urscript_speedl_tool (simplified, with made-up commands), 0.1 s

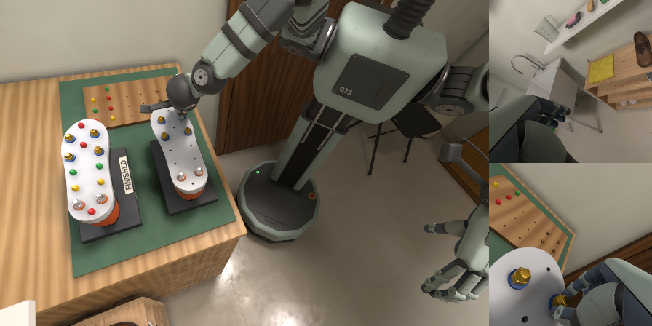R -99 547 484, -1 100 0, -15 0 99, 4, tips 14 28 104, 13 52 106, 6 38 52, -8 36 47. L 350 358 76, 0 100 0, 38 0 92, 81, tips 13 10 103, 18 -89 104, 3 -89 105, -11 -90 102. Base. Camera 737, 13 84 52, 99 -15 0

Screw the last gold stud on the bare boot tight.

right: speedl(in_tool([0.001, 0.003, -0.003, 0.03, -0.02, 1.99]), a=5)
right: rq_move(255)
right: set_thumb([0.000, 0.000, 0.000])
right: set_index([0.000, 0.000, 0.000])
right: set_middle([0.000, 0.000, 0.000])
right: set_ring([0.000, 0.000, 0.000])
left: speedl(in_tool([0.004, -0.001, 0.000, 0.00, 0.00, 0.00]), a=5)
left: rq_move(0)
left: set_thumb([0.000, 0.000, 0.000])
left: set_index([0.000, 0.000, 0.000])
left: set_middle([0.000, 0.000, 0.000])
left: set_ring([0.000, 0.000, 0.000])
set_base([0.000, 0.000, 0.00])
